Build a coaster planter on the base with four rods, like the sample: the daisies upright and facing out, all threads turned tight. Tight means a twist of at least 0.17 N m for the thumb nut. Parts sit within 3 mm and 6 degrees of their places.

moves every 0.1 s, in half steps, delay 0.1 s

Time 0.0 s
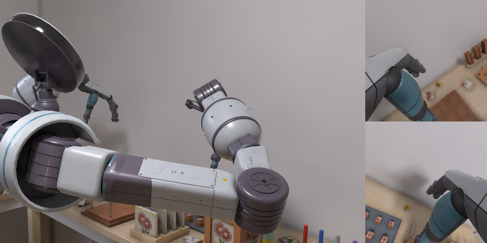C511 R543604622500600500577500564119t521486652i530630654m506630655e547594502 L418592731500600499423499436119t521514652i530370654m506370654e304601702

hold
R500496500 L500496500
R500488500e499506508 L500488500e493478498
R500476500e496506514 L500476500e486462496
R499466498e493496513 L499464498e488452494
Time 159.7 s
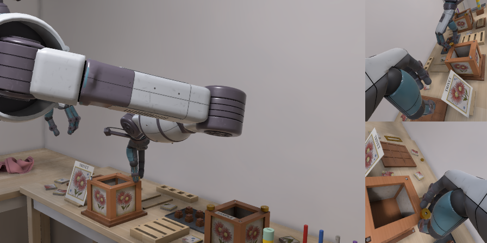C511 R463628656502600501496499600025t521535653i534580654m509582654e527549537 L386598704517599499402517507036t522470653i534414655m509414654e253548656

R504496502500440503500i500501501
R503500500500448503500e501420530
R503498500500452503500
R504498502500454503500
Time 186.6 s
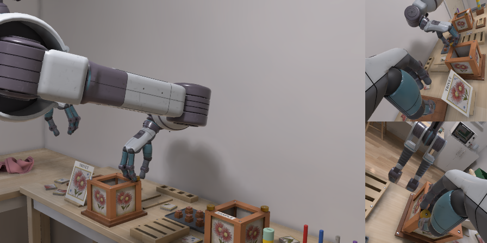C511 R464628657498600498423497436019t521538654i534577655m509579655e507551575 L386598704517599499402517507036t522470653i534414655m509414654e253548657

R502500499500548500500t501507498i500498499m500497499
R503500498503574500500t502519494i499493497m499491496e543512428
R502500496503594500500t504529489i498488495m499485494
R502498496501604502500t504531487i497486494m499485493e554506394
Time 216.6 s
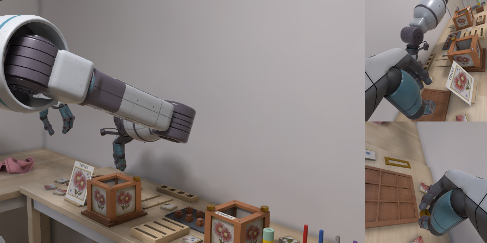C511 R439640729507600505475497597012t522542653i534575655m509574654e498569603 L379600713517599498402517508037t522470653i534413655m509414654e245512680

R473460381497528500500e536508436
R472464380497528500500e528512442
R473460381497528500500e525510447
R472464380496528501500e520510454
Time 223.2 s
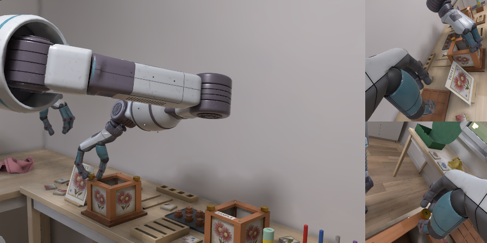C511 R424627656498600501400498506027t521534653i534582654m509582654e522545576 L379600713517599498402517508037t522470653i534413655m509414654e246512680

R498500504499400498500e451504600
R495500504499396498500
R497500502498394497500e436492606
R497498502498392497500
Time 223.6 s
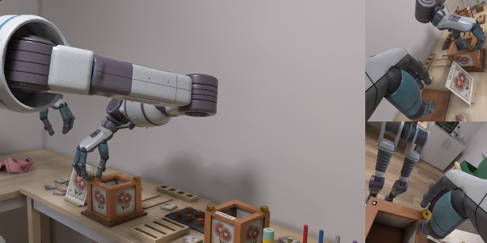C511 R423627656497600500420497441027t521534653i534582654m509582654e513547594 L379600713517599498402517508037t522470653i534413655m509414654e246512680

R497498502498392497500e433480593
R496502501498394497500
R497500502499398496500e442474571
R497500500500432497500
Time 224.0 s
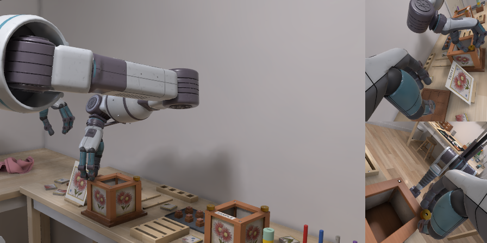C511 R423627657498600498485498401027t521534653i534582654m509582654e500544613 L379600713517599498402517508037t522470653i534413655m509414654e246512680

R499500498500472497500
hold
R500500500499500498500
hold
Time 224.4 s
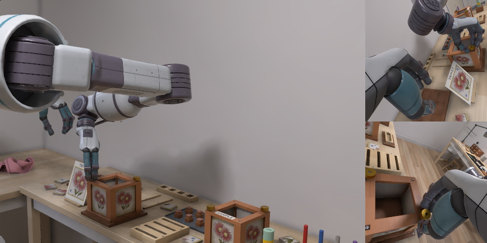C511 R423627656500600498515498401027t521534653i534582654m509582654e495541618 L378600713517599498402517508037t522470653i534413655m509414654e246512680

hold
R498500501t500504500i500497500m500496500
R500500503t500507500i500493500m500492500
Rt500509500i500491500m500496500
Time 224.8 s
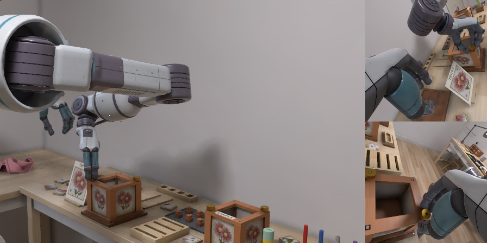C511 R423627657500600497515497401026t521535653i534582654m509581654e495541618 L379600713517599498402517508037t522470653i534413655m509414654e246512680

R501500502500502500500t500503500i500496500m500501500
R501500502500520500500t500502500i499499500m499497499
R501502502500544500500t502515495i498494497m499490496
R503502500500572500500t503523492i498489496m499485495e536514459
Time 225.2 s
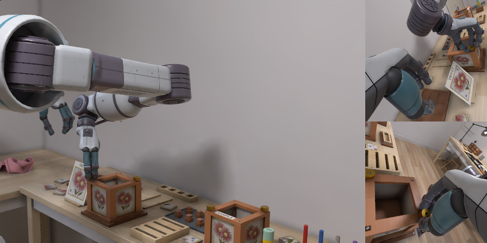C511 R423627657500600497509497400018t521539653i534577655m509579655e495542618 L379600713517599498402517508037t522470653i534413655m509414654e246512680

R504500499500592500500t503523491i498488496m499486494
R503500498501600502500t503525490i498487496m499486494e559514423
R505500496501602502500t504528489i498486495m499485493
R503498498501602502500t504529488i498485495m499485494e563508405
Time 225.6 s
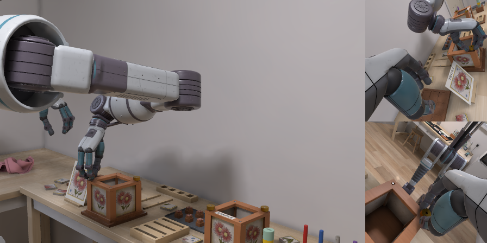C511 R423627657500600497450498413012t521543652i534575654m508576654e505545606 L379600713517599498402517508037t522470653i534413655m509414654e246512680

R502500496501602502500t505529488m500485493
R502500496501602502500e558498396
R501500494502602503500
R501498494502590503500e543486413
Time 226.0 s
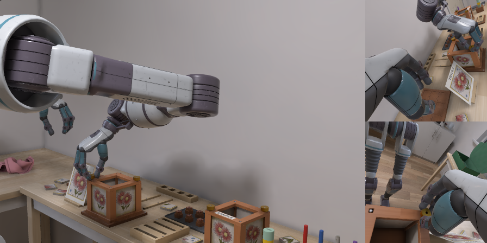C511 R424627657499600498404499471011t520543652i535574654m509575654e517546587 L379600713517599498402517508037t522470653i534413655m509414654e246512680

R499498496502578503500
R499500496503572500500t506527489i496487495m499486494
R498500497503568500500e516516439
R496498495501564502500t506526490e506556434
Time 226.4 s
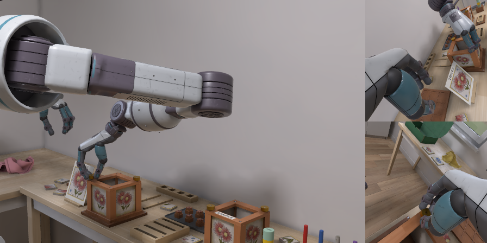C511 R424627656498600500405499531011t520543652i535574654m509576654e524543572 L379600713517599498402517508037t522470653i534413655m509414654e246512680

R498498497501564502500e498582433
R498500497502566499500
R496500498502568499500
R496500498502566499500
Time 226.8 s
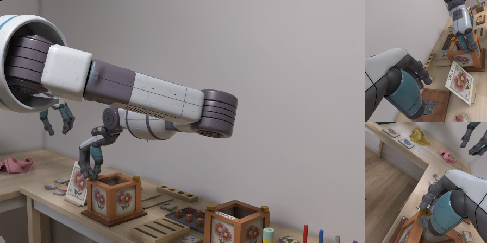C511 R423627655498600500430499571012t521543652i534575654m509575654e524556560 L379600713517599498402517508037t522470653i534413655m509414654e246512680

R496500498503544500500
hold
R497498500502502499500
hold
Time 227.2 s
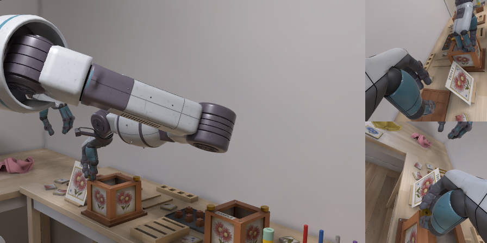C511 R423628655498600501456498590012t521543652i534575654m509575654e522563556 L379600713517599498402517508037t522470653i534413655m509414654e246512680

Rt504521492i498489496m499490496
Rt501508498i499496499m500496499
R498500501502498499500t500499500i500501500m501500500
R498500501502496499500m501501500
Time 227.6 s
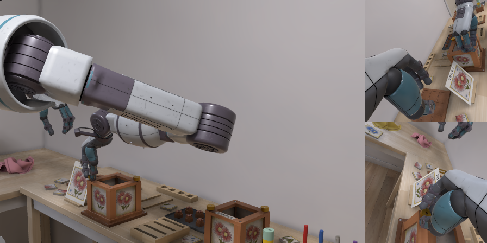C511 R423627655499600501456498590013t520542652i534575654m508575654e522564557 L379600713517599498402517508037t522470653i534413655m509414654e246512680

R498500501500494500500i500501500
R498500501500488500500t500500499i500501500m500501500
R498498501500478500500t501499500i500503500m500503500
R500498500500458500500t501497500i500505500m500505500
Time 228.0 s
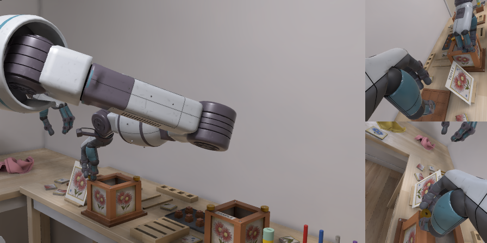C511 R423627656499600502450498586017t520539652i534577654m509577654e522562557 L379600713517599498402517508037t522470653i534413655m509414654e246512680

R500500500498442501500i500503500
R501498502498434501500i500501500
R502498503498432501500t500498500e502452547
R502498503500432500500i500501500
